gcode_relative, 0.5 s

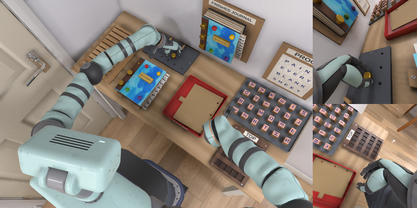R 394 -161 162, 29 64 -71, -28 -65 -71, 20, tips 13 23 104, 20 56 105, 5 56 105. L 678 164 24, 0 -1 -100, -66 75 -1, 17, tips 13 -24 104, 20 -53 105, 5 -55 105. Base. Camera 163 -223 1029, 24 29 -92, 54 -83 -12

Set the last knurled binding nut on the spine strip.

T1 G91 G1 X0.0 Y0.0 Z0.0 A0.0 B0.0 C0.0 S20.3
T2 G91 G1 X-0.2 Y0.0 Z32.2 A0.0 B0.0 C0.0 S2.8
T2 M100 (index) -0.2 1.0 0.1
